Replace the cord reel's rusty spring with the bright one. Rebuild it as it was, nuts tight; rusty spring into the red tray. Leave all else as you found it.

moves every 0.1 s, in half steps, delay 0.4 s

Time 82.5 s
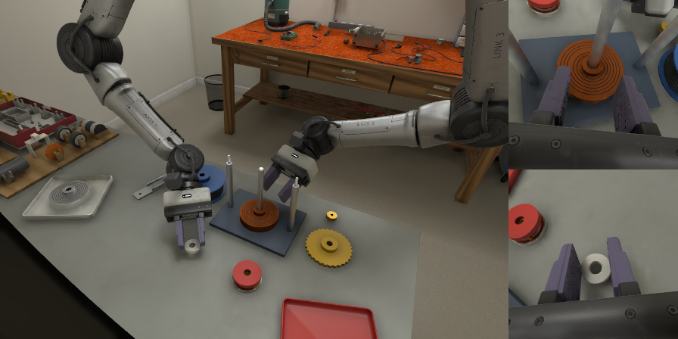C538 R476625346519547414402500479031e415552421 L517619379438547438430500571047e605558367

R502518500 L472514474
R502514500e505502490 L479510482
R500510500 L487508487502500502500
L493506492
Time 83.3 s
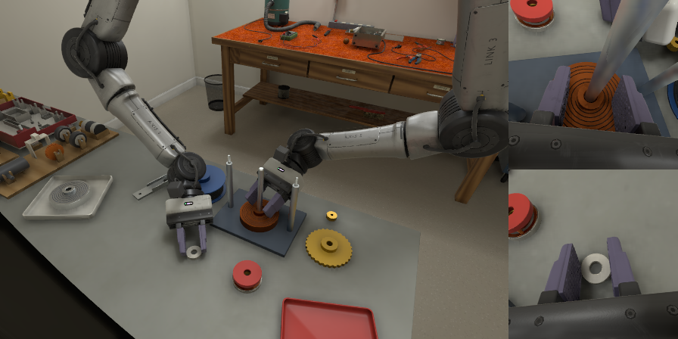C538 R476631345519547414402500479031e417554419 L508623371437547438430500571047e599561364

L500500500500500500460
hold
L500500500500500500460
R500500500
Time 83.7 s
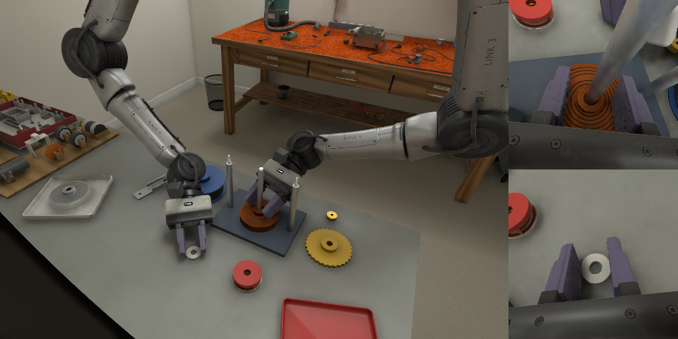C538 R476631345519547414402500479031e417554419 L508623371437547438430500571047e599561364

hold
hold
R500498500 L500498500
R500488500 L500488500
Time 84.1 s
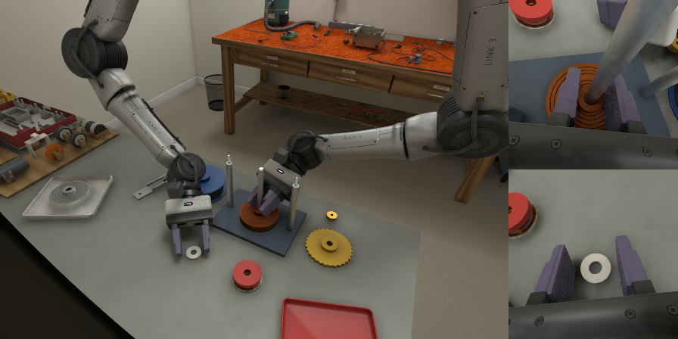C538 R476631345519547414402500479049e417554419 L508623371437547438430500571028e599561364

R498474500500500500497 L500472500
R488460505 L500448500
R477452512500502500500 L500424500
R450462526500508500500 L500410500
R425480538500514498500 L500406500
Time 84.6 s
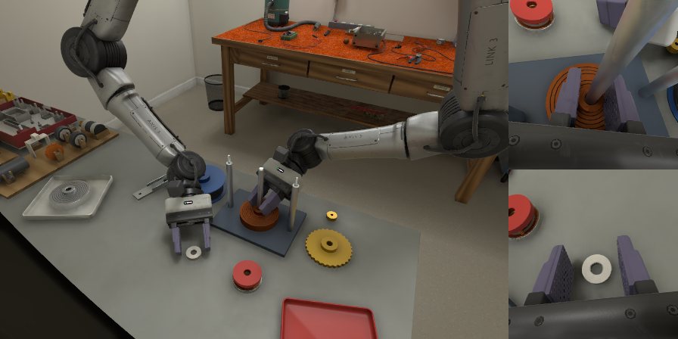C538 R476629345519547414402500479049e417554420 L508622371437547438430500571027e600561364

R409494547500518498500e466466553 L500404502
R403496547500520500500e468464551 L500404502
R401496548498520500500e470464550 L500406500e521486506
R399498550498518500500 L500410498
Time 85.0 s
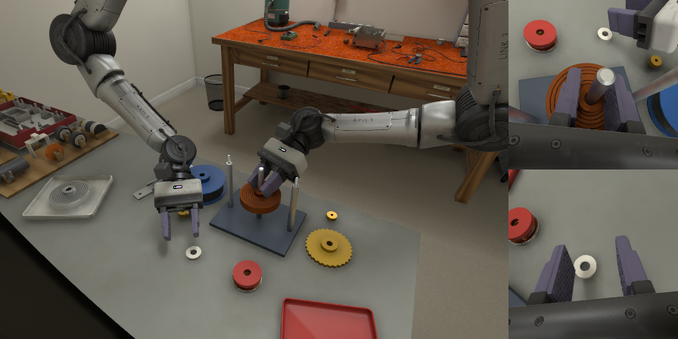C538 R468621349515547413402500483046e410549425 L508606371437548438430500571027e606558365

R399498550500518500500 L507428483
R399496550500520500500 L513452465
R401496550500520500500 L525480436
R401496550500518500500e481462536 L534502415498502500500
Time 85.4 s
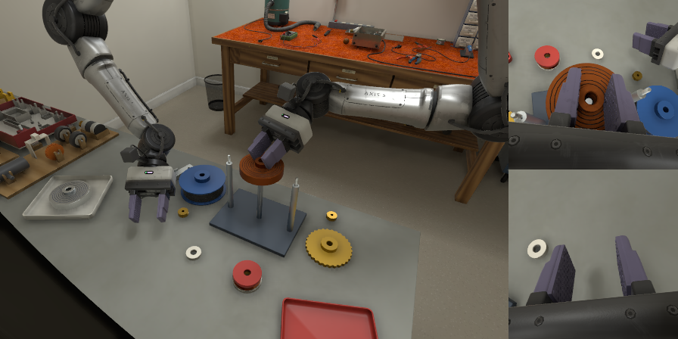C538 R448620359504547412400500496046e403541436 L508586371437548438430500571027e611554367

R401496548500518502500e482462531 L537522401
R401496548500520502500e486466531 L537534401
R402498552500520500500e488468531 L537546407500500500500
R402496552500520500500e490470527 L537554411500502500500
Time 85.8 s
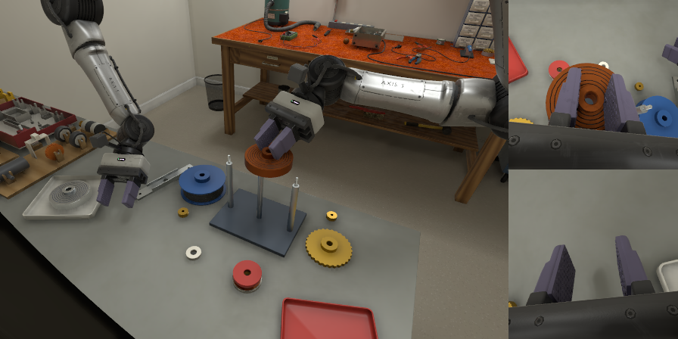C538 R427619369492547412400500510046e399534446 L512578362437548438430500571027e616552363

R407496547500518500500 L535560411
R417496540500516500500 L535562411
R440498531500510500500 L536562413500500500500
R461498519500508500500 L536562413500502500500
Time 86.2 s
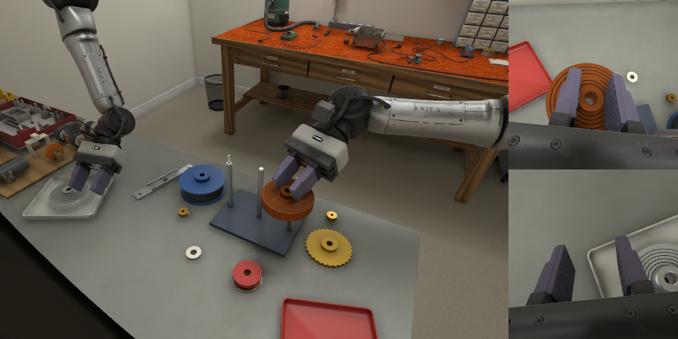C538 R407619380480547414403500523046e395526453 L520586342436547439431500572027e623547344

R483500507 L536562413
L536560413
L534558419
L531552427500502498500
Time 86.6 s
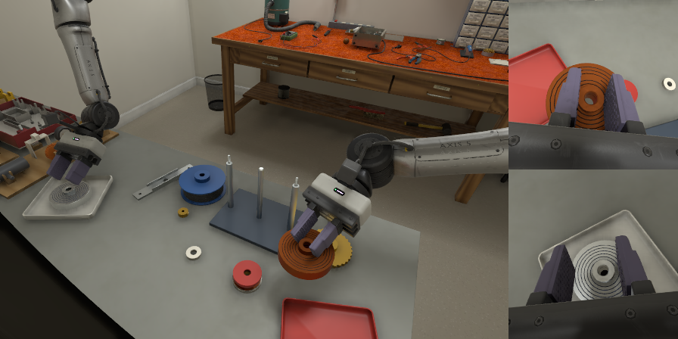C538 R391618387472547416405500532046e394521457 L527599323436547440431499573027e626541330

L522538446e492496473
L515524465
L507510483
hold
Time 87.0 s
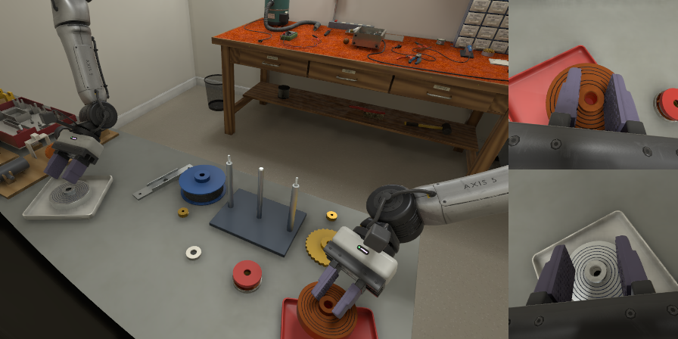C538 R390618388470547417406500534046e394521457 L534612306435547440432500573027e626538322

L500500500
hold
L500500502
R504504496 L498508502
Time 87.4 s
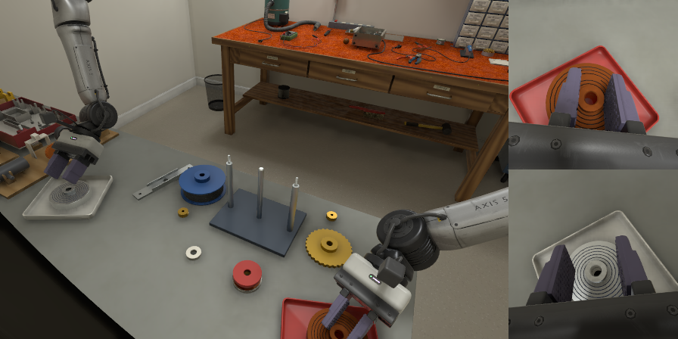C538 R390618388470547417406500534046e394521457 L537617299435547441433500574027e625537318

R505510492 L498518504
R504522494 L496528502
R500532496 L496534502
R500532500 L496530502
R502524500 L500522502
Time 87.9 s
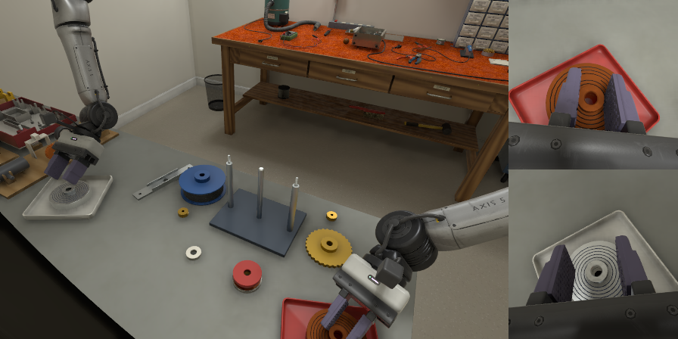C538 R390618387470547417406500534046e394521457 L537618300435547441433500574027e624538318

L500512500
R500504500 L500504500
hold
R500500500500500500460 L500502500500500500517
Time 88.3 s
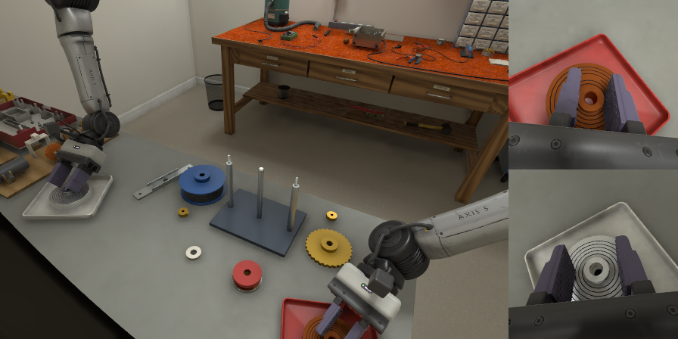C538 R391624387470547417406500534046e396526454 L536624300435547440433500574027e621542321

R500500498500500500460
R500500500500500500460
hold
R500500500500500500462
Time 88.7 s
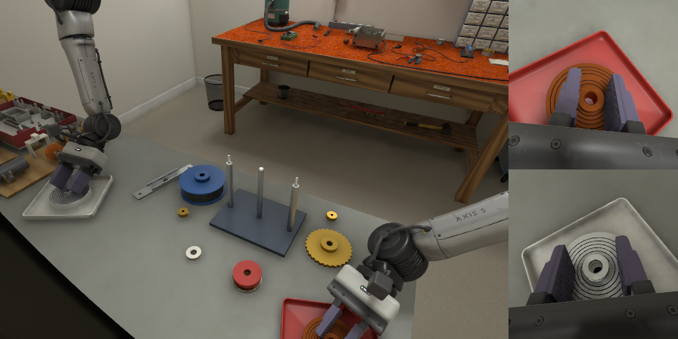C538 R391625387470547417406500534046e396527453 L536625300435547441433500574027e621543321

hold
R500498500 L500498500
R500486500 L500488500
R502468500 L500476502500500500510
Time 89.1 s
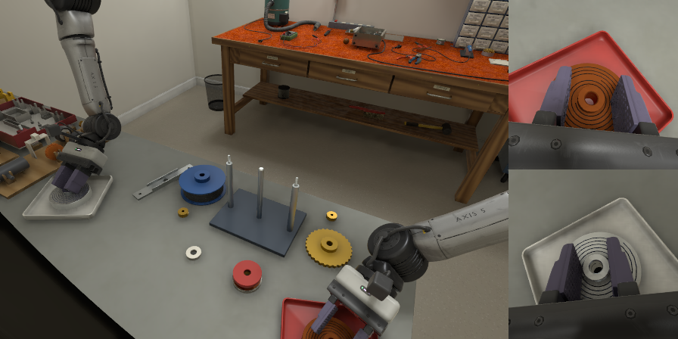C538 R391625387470547417406500534028e396527453 L536625300435547441433500574044e621543321

R512444497e484458521 L503462508
R530428496 L505454520500502500500
R562432491500498500500 L511466543500504500500
R589444487 L517488569500508502500
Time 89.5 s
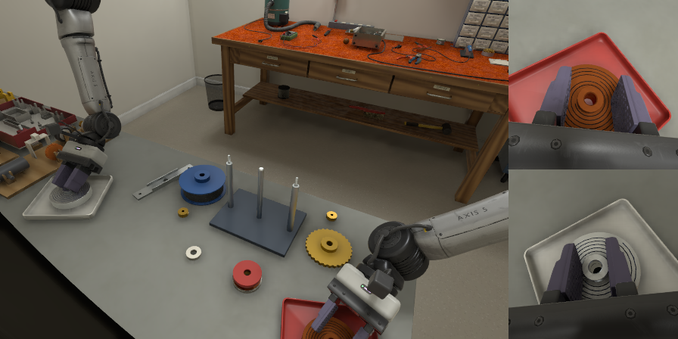C538 R391624387470547417406500534027e396527454 L536624300435547441433500574044e621543321

R605454486498498500500 L523506591500510502500
R605454484498496500500 L524510599500512500500
R605456484e506514496 L524512602500512500500
R605456482 L524512602500512500500
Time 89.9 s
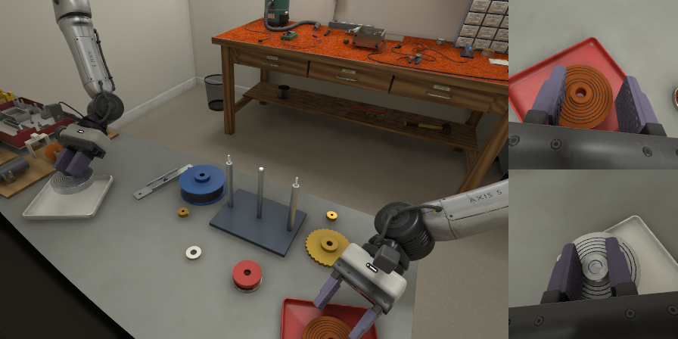C538 R400610385471548417406500533027e393518459 L538616306434547442434500575054e625538320

R607456482500498500500 L526512602500512500500
R607454484500496500500 L526512602500512500500
R605454484 L523512595500510500500
R605456484498498500500e522550474 L520510581500510500500
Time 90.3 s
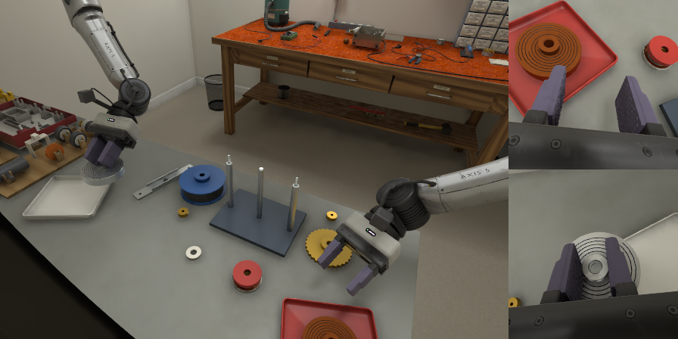C538 R422601382472547416405500532027e395519461 L542618327429547448441500580054e628538327

R605458484498498500500 L515506559500508500500
R607460484 L509504537
R609464482500496500500 L503502518
R611470482
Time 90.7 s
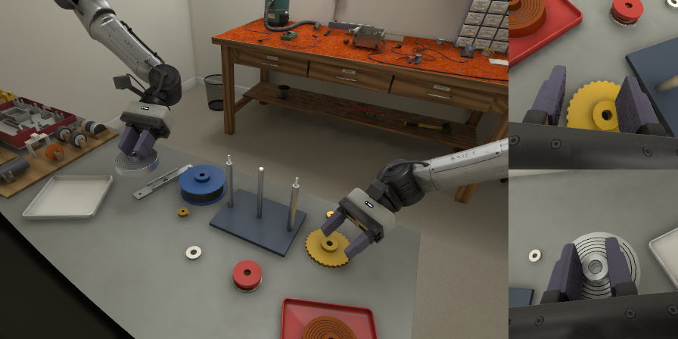C538 R444592379473547416405500530027e398526459 L547621347425547453447500585054e629540336

R611476482e569578457
R613484483498498500500e579576454
R615492483498496500500e589572457
R613498483e595564461
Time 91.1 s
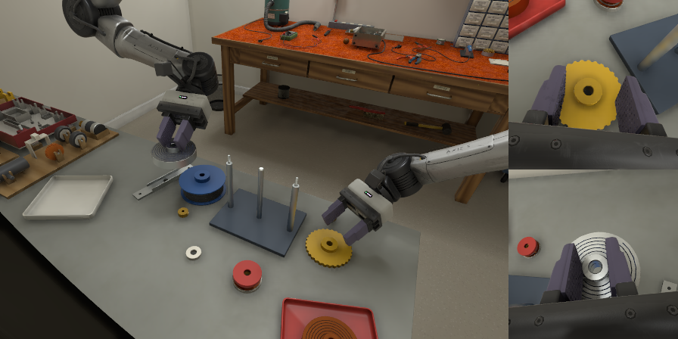C538 R466584376475547416404499528027e406540452 L549621354424547455449500586054e629541340

R607504484500498498500e594556465
R597508487e586544469
R571508491500498500500e565530479
R546506495 L500500500
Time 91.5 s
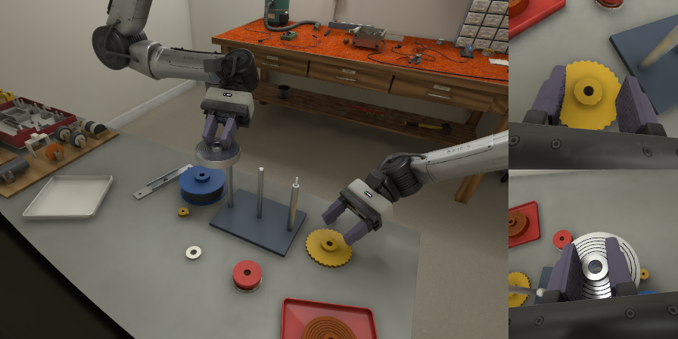C538 R490581373476546415404499527027e423555443 L549621354424547455449500586054e629541340

R520504496
hold
hold
hold
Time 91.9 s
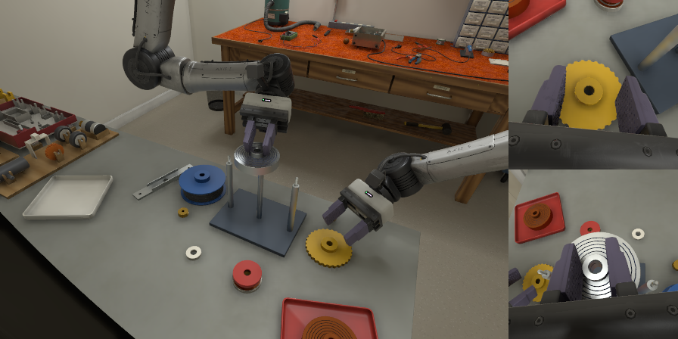C538 R508583370477547415403500526027e440565437 L549621354424547455449500586054e629541340

hold
R500506502
R500514502
R500524502
R500532500
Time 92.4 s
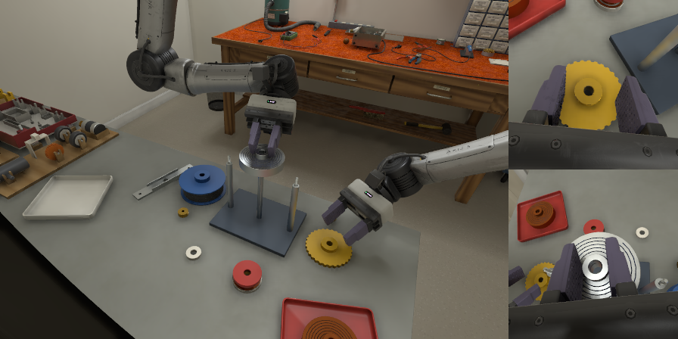C538 R509583370477547415403500526027e443566437 L549621354424547455449500586054e629541340

R500546500502498500500
R500558500
R498572502
R500582502e507502491
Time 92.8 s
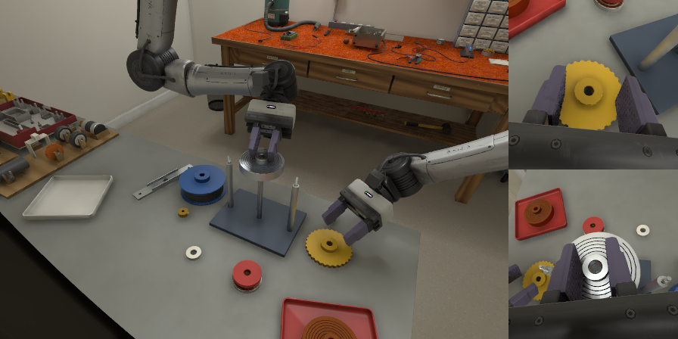C538 R509587370477546414403500526027e443566437 L549621354424547455449500586054e629541340

R500588502e513504487
R500588500e517506487
R500580500e519508491
R500566500e519506491
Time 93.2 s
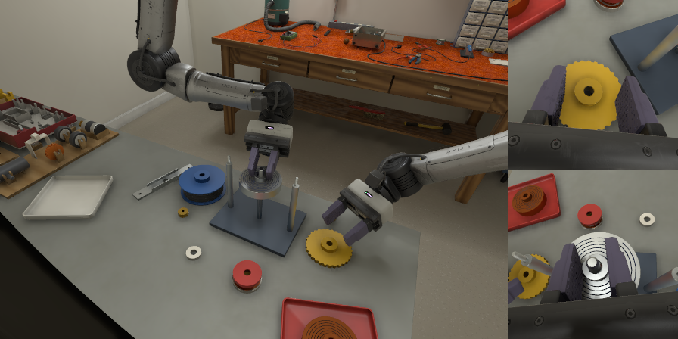C538 R509600370478547415403500525027e443566437 L549621354424547455449500586054e629541340

R500546500e516504493
R500530502500500500517e510502495
R500514502
R500504500
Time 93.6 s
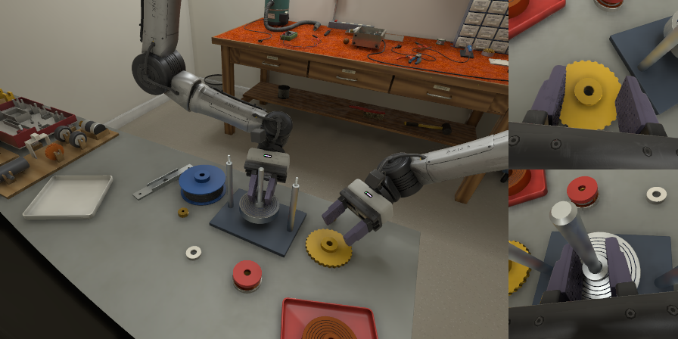C538 R509618370478547415403500525027e447567435 L549622354424547455449500586054e629541340

hold
hold
hold
R500500502
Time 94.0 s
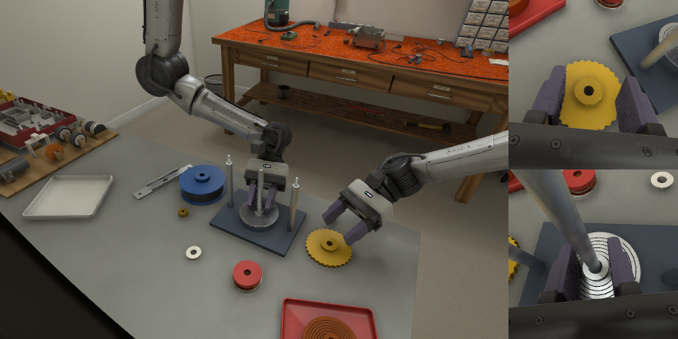C538 R509623370478547414403500525036e449568433 L549621354424547455449500586054e629541340

R503496512
R508492527
R514484553
R509476571500500500506
R485472571500496500500
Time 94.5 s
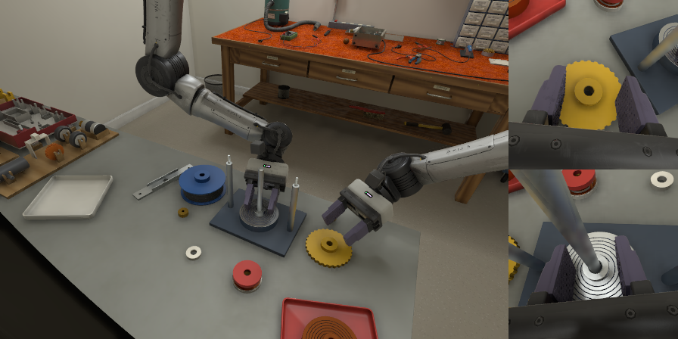C538 R509623370478547415403500525044e449568433 L549621354424547455449500586054e629541340

R454468554500492500500e434474535
R420466536500488500500e404462525
R404466527500484500500
R396466524498482500500
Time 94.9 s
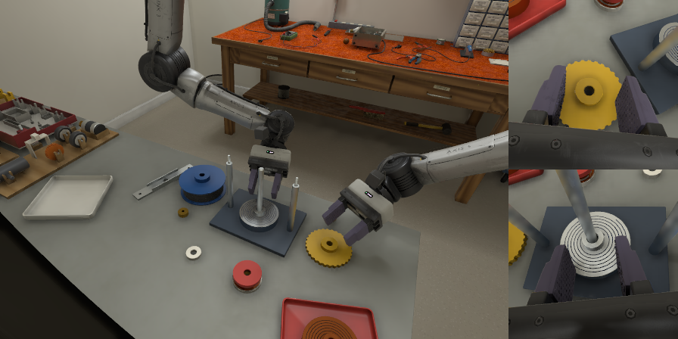C538 R511619382478547415403500525044e449567440 L549621354424547455449500586054e629541340

R395466522498482500500
R399470514500484500500
R406478499500484500500e414428508
R429496467500484500500e439452483
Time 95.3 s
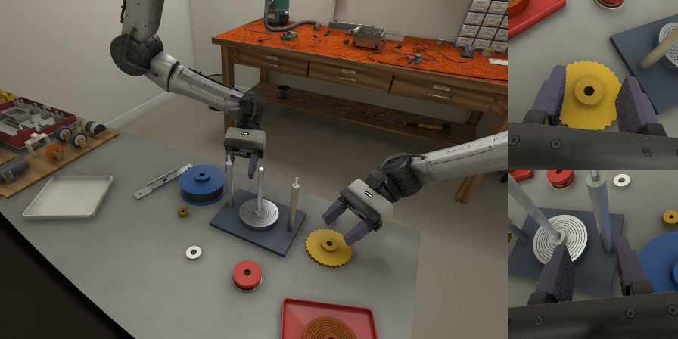C538 R495612390487548413401500515048e431559446 L549621354424547455449500586054e629541340

R457514435498486500500e465482459
R487532411498486500500
R504542399500484500500
R510546395502482500500
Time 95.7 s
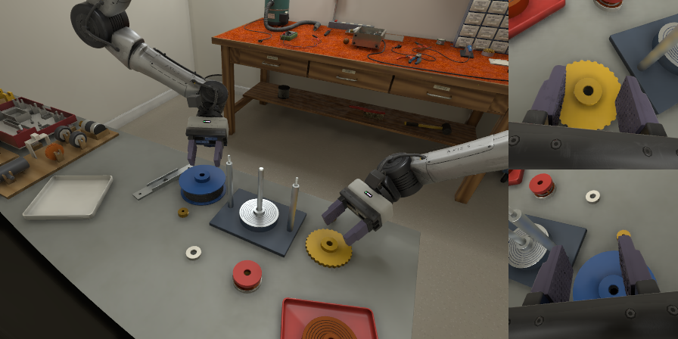C538 R474607391497547412400500503050e410544451 L549621354424547455449500586054e629541340

R512544397500482500500
R511540403500484500500e514518419
R511538413500486500500e516514423
R507528433502488500500
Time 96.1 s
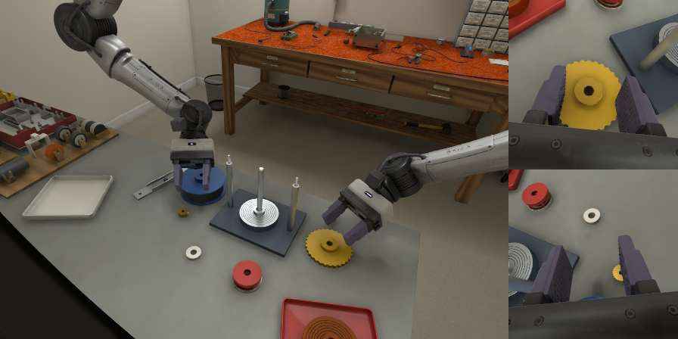C538 R472614372507547412400500492050e407544440 L549621354424547455449500586054e629541340

R505518460
R501508484
R502502496500498500500
hold
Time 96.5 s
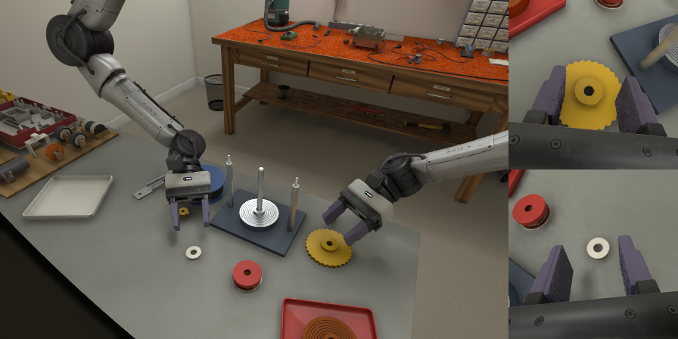C538 R475622353517546413402500481050e410548423 L549621354424547455449500586054e629541340

R498500500
hold
R500506494
R503512488
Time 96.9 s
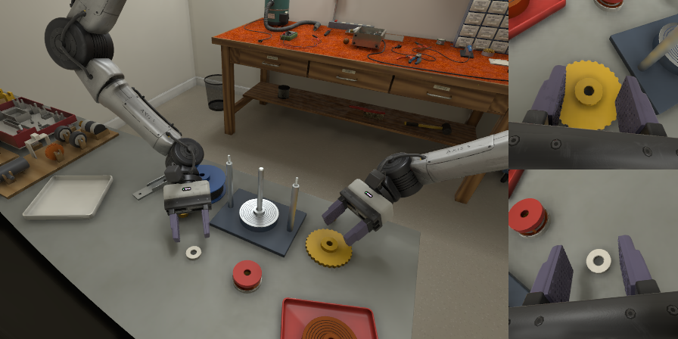C538 R475624349519547414402501478050e411549418 L549621354424547455449500586054e629541340

R505520482
R505528482
R503526488
R502520494500502502500
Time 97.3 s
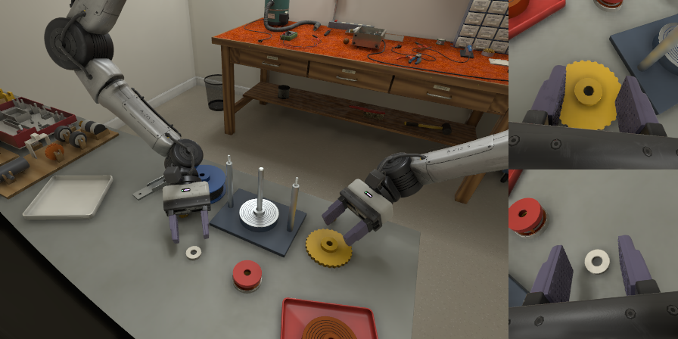C538 R475625349519547414402500478050e411549418 L549621354424547455449500586054e629541340

R500512500
hold
R498500500
R498498500500500500460
